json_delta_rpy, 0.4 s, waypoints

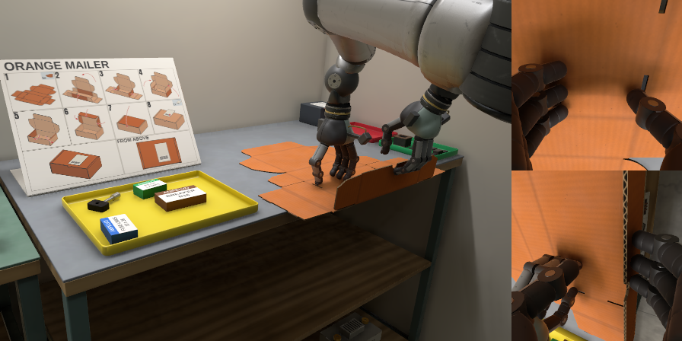R 542 -101 82, 44 15 -89, -87 -16 -46, 46, tips 0 -25 142, 23 39 147, 0 38 147, -23 38 147. L 624 15 20, 2 0 -100, -17 99 -1, 54, tips 0 37 145, 23 -35 146, 0 -34 146, -23 -35 146. Base. Camera -157 633 367, 83 -44 -33, -45 -89 5

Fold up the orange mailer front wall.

{"right": {"position": {"x": 42.1, "y": 7.9, "z": -14.0}, "rotation": {"roll": 2.5, "pitch": 0.7, "yaw": 0.0}, "grip": 0.40, "thumb": {"thumb_x": 0.0, "thumb_y": -10.0, "thumb_z": 3.0}, "index": {"index_x": 0.0, "index_y": -6.2, "index_z": -0.2}, "middle": {"middle_x": 0.0, "middle_y": -5.0, "middle_z": 0.0}, "ring": {"ring_x": 0.0, "ring_y": -5.0, "ring_z": 0.0}}, "left": {"position": {"x": -2.1, "y": 0.8, "z": -14.3}, "rotation": {"roll": 0.5, "pitch": 0.2, "yaw": -0.7}, "grip": 0.44, "thumb": {"thumb_x": 0.0, "thumb_y": -1.6, "thumb_z": 0.7}, "index": {"index_x": 0.0, "index_y": -1.1, "index_z": 0.9}, "middle": {"middle_x": 0.0, "middle_y": -2.9, "middle_z": 1.0}, "ring": {"ring_x": 0.0, "ring_y": -0.5, "ring_z": 0.0}}, "base": {"forward": 0.3, "left": -0.5, "turn_left": 0.0}}
